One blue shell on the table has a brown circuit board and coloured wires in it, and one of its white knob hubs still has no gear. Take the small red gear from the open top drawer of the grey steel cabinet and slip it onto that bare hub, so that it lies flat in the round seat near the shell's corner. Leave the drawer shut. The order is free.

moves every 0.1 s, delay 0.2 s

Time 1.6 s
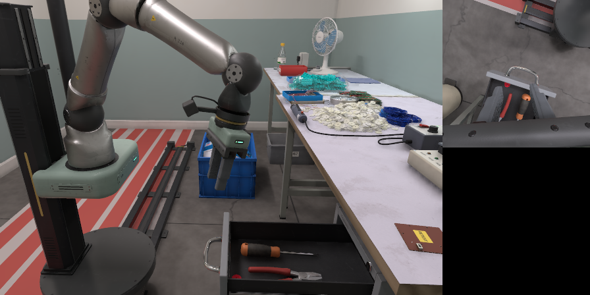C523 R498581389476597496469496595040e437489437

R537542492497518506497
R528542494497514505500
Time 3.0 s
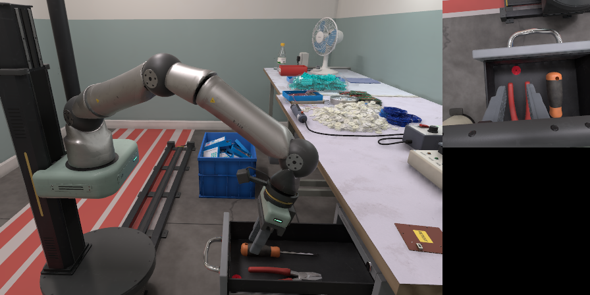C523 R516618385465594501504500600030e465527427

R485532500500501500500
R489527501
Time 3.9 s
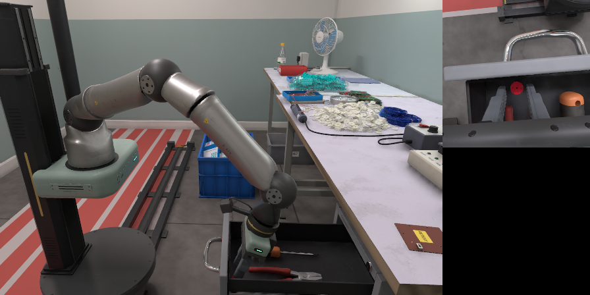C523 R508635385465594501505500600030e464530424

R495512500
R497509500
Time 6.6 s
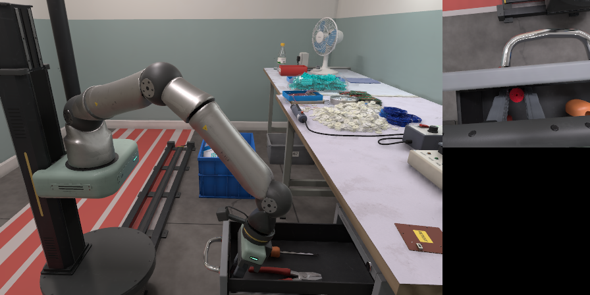C523 R506640385465594501505500600022e465532423

R512459500
R508452501500500498500
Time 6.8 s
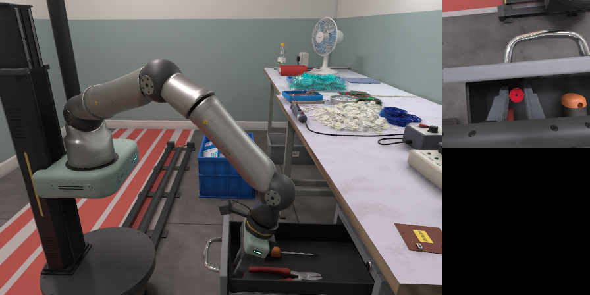C523 R508634385466594501505500600022e464530424

R499452503500500496500
R482459506500500490500
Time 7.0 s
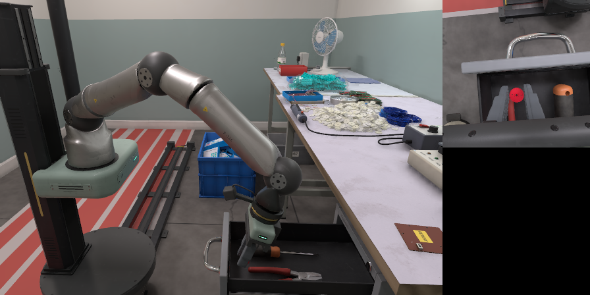C523 R511624385467594501505500600022e463526425

R467472510500500485500
R456486512499500483500
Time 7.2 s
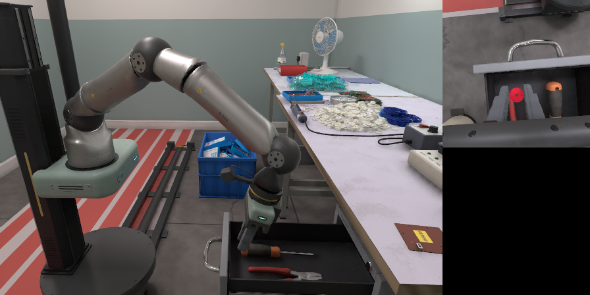C523 R509614386471596501505500600022e460518427

R453500513499500481500
R453511513500500480500
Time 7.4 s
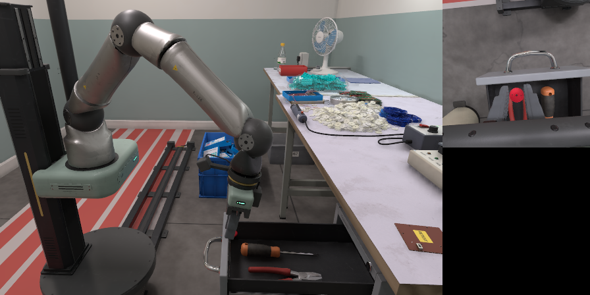C523 R501609388484599500505500600022e450504429

R457519512500500481500
R471532509499500484500
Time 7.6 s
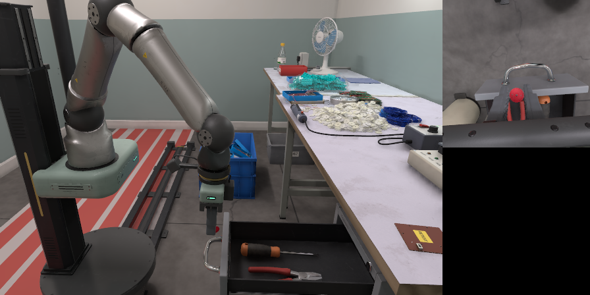C523 R490610391499600500505500600022e438494431

R486543505499500486500
R497549502500500489500
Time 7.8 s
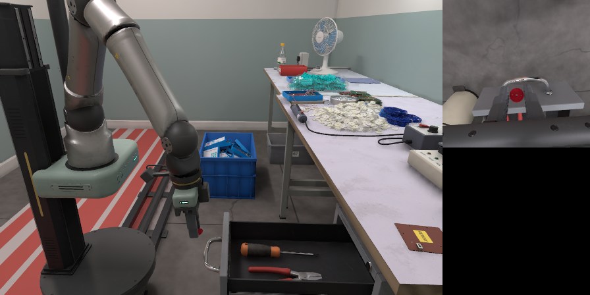C523 R481615393513599499505500600022e428488430

R502547500500500492500
R504538500500500494500
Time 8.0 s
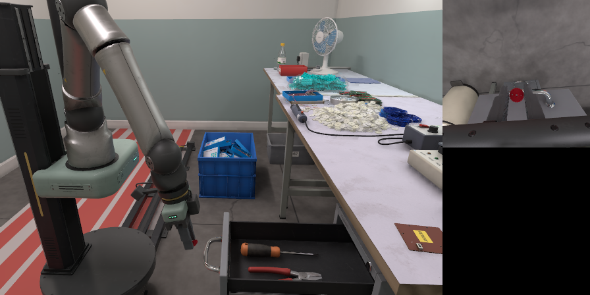C523 R480625394522597499505500600022e425491424

R503526499500500495500
R501513500
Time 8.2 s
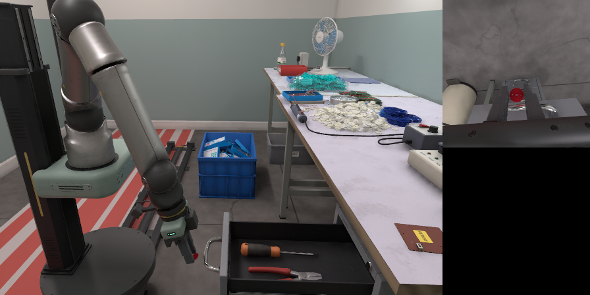C523 R480635394528596499504500600022e426498416

hold
R500500500
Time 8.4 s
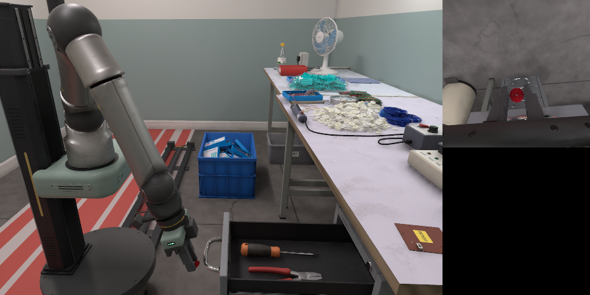C523 R481640394531595499504500600022e425502411

hold
R501500500
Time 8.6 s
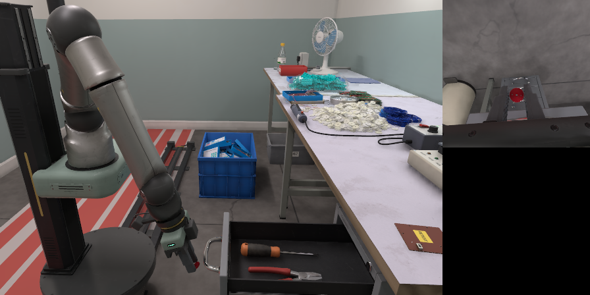C523 R481640394531595499504500600022e425503410

R509500500
R518501499500500499500
R524501499
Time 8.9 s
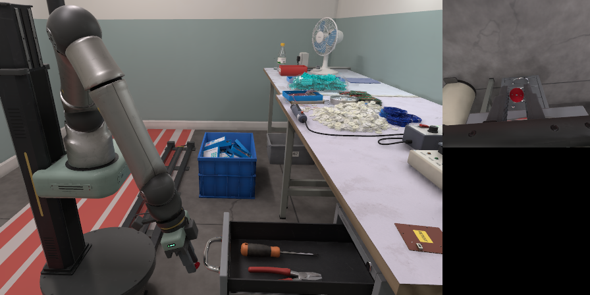C523 R481640394531595499504500600022e425503410

R529501499500500498500
R540500498499500495500
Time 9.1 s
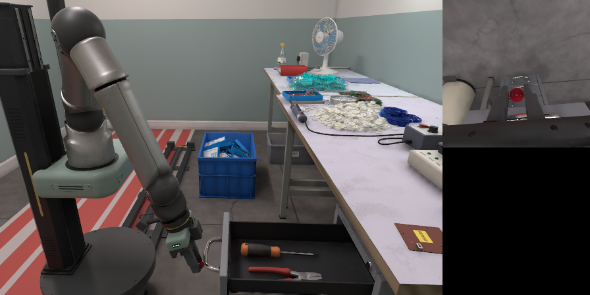C523 R485640394531595499504500600022e428504410

R549500497499500493500
R554500497500500493500
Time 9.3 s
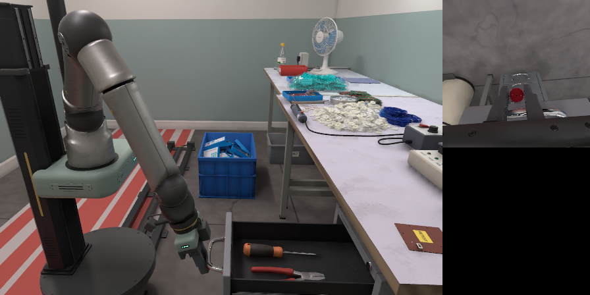C523 R491641394532595499504500600022e431506410

R554500498500500493500
R554499498499500493500
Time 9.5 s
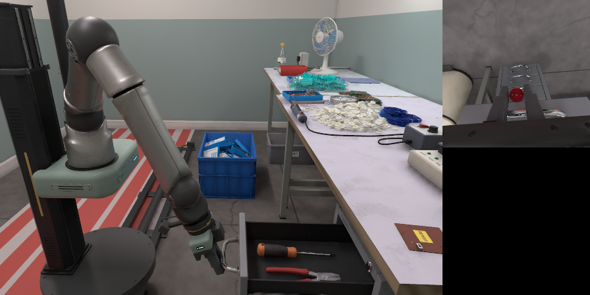C523 R501641393537593498504500600022e435509410

R552499498499500493500
R552499498500501492500
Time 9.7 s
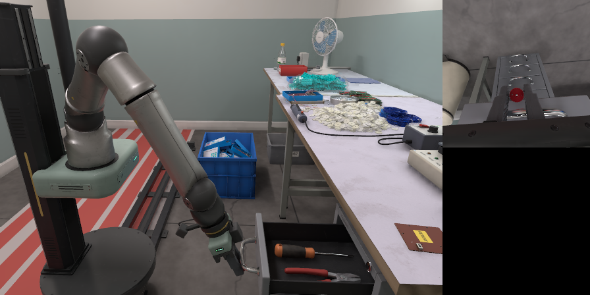C523 R513641393542591498504500600022e439514410

R552499497500501492500
R553499497499500493500
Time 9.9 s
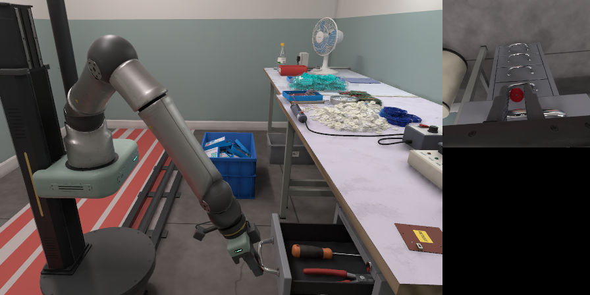C523 R525641392546589498504500600022e444518410

R552499497499500493500
R551499498500500493500
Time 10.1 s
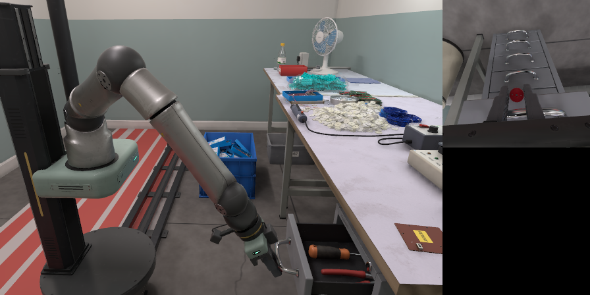C523 R536641392552586498505500600022e448524410

R549499498500500494500
R539498498500500496500
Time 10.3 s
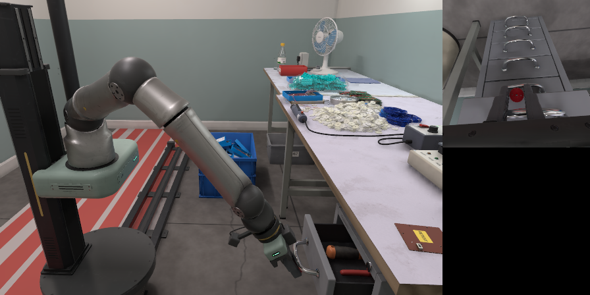C523 R548641391556583497504500600022e453529411

R528499499500500497500
R520499499
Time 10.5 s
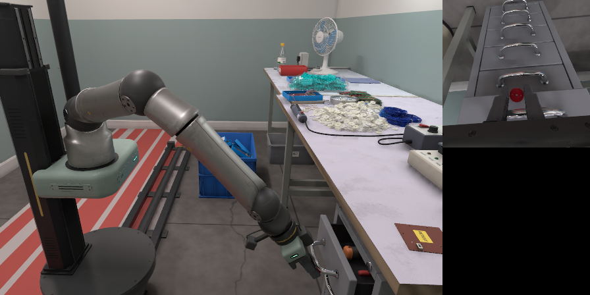C523 R559641391559580497504500600022e457536412

R514499499
R507499500
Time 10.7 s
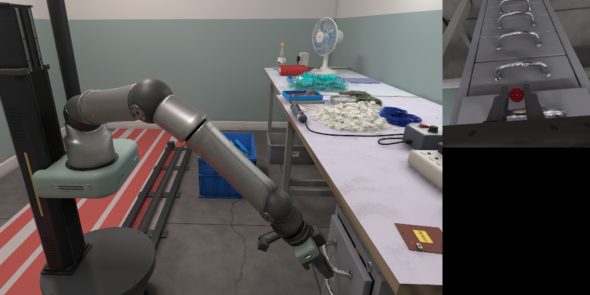C523 R566641390561579498504500600022e461540414

hold
hold
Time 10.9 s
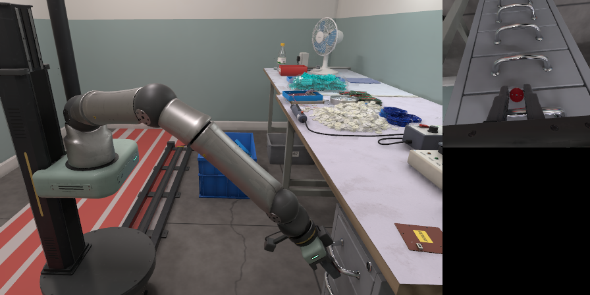C523 R569641390561579498504500600022e462543415

R488496501
R474491503498499500500
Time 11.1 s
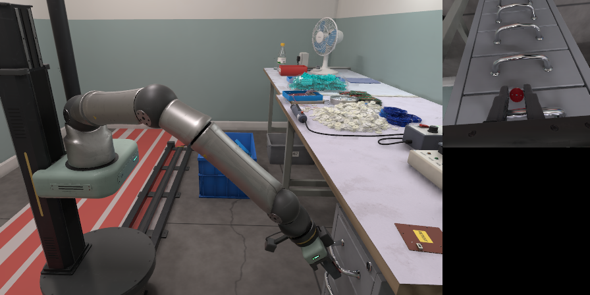C523 R569641390561579498504500600022e462543415

R465478511493493502500
R465465522488486505500
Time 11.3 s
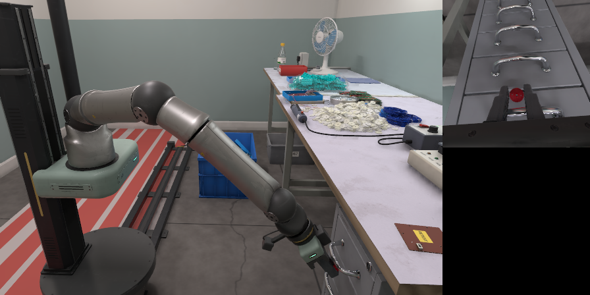C523 R565639391562579497504500600022e461541414

R467453526485481506500
R470450529484479507500
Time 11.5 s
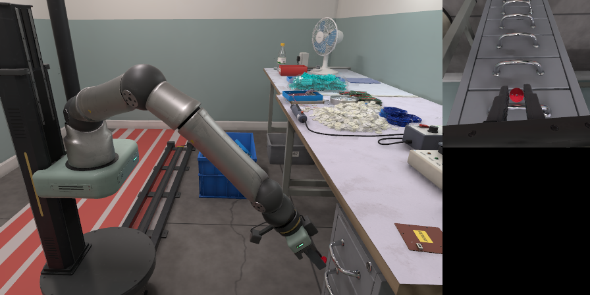C523 R558633394560580496497507600022e457532414

R472448531483478508500
R475448533483476508500
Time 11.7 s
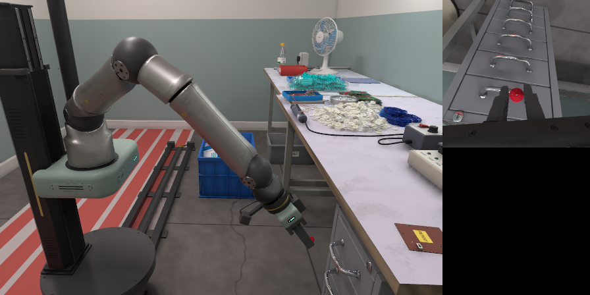C523 R551623400558582495481519596022e452518418

R480449536482474508500
R487451540481472509500
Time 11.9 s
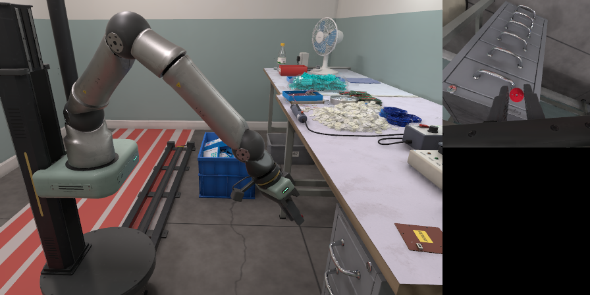C523 R545611407554584494464530588022e448505425

R496454543482470509500
R502457543482470509500
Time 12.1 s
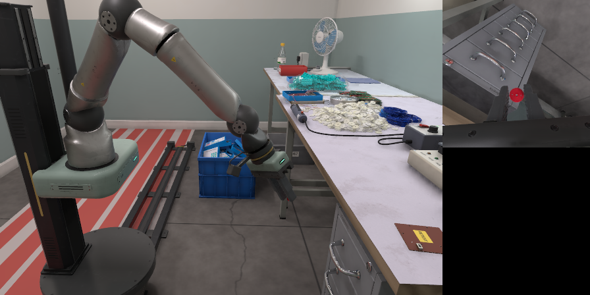C523 R541600415551586492446539574022e443495433

R506459543482469508500
R509460545483469508500
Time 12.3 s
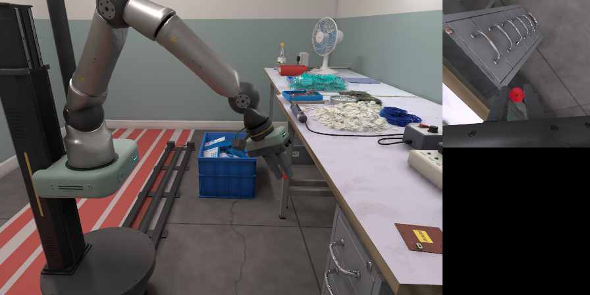C523 R541590424547588492428544554022e440489441

R510464545484469508500
R513467547485469508500
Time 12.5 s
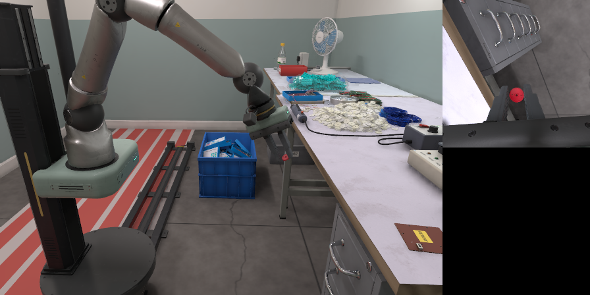C523 R542581434544589490415545529022e438486446

R517472549485469508500
R522477552486469508500
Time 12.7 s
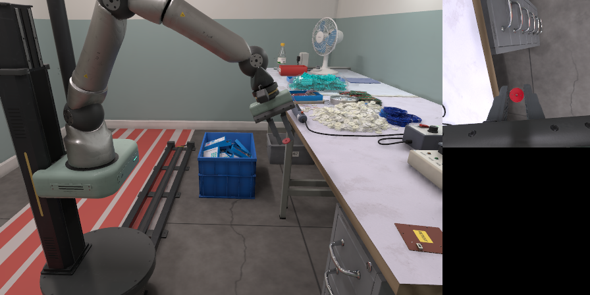C523 R545573444541591489409541502022e437484450

R526485553487469507500
R529491553487470507500
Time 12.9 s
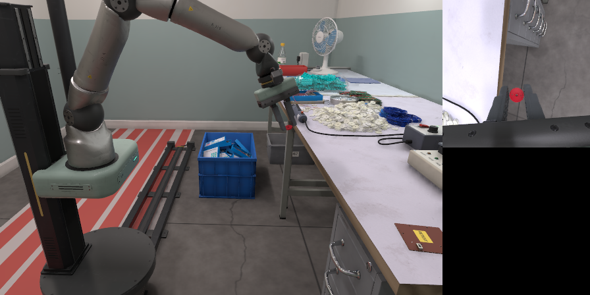C523 R549567455538592488409534476022e440485453

R531495554488471506500
R532498553489472506500
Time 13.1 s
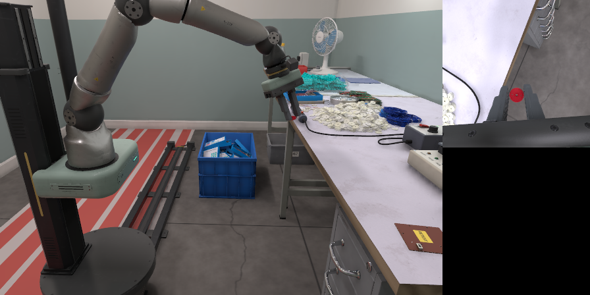C523 R555564467535593488416526452022e446488456

R531499551490473506500
R530500549490474505500
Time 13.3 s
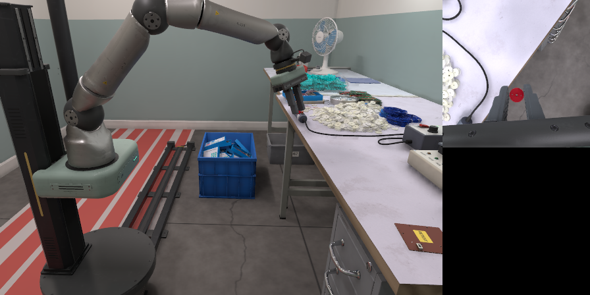C523 R562563479534593487428516433022e454493460

R524499539492479503500
R516500528495486502500
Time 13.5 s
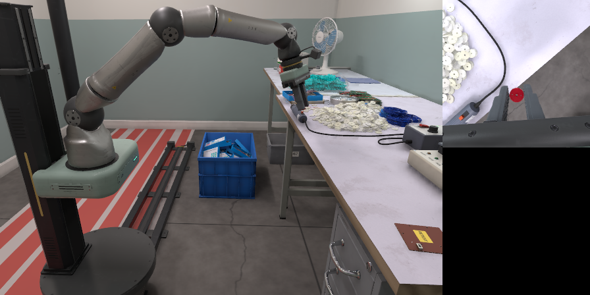C523 R569563490532594486443507418022e463501466

R508499513498493501500
R503500504
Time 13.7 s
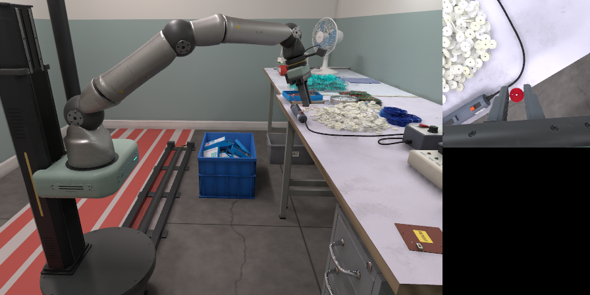C523 R573563498531594486455501411022e469508473

hold
hold
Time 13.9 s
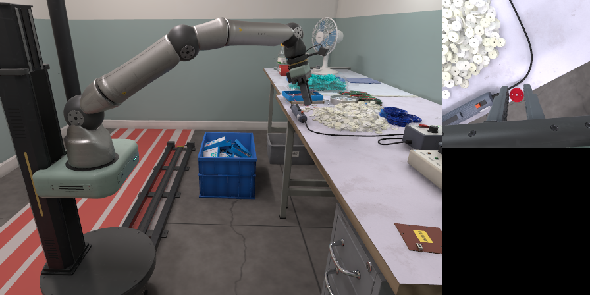C523 R574563500531594486459500409022e472512477

hold
B500505500
B500513500
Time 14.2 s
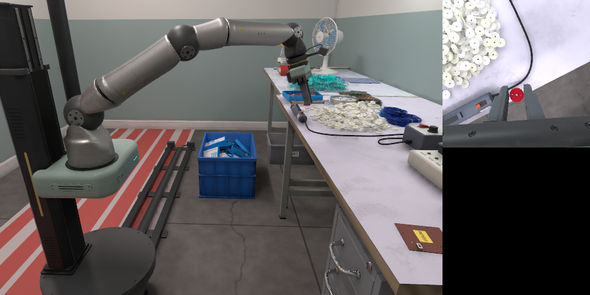C523 R574563501531594486459500409022e472512477

B500523500
B500532500
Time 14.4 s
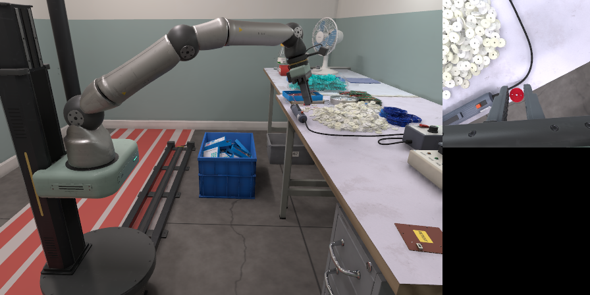C523 R575563501531594486459500409022e472512477

B500540500
B500547500
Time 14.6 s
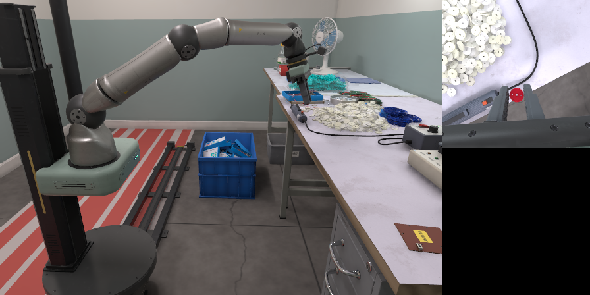C523 R575563506531594486459500409022e472512482

B500554500
B500559500
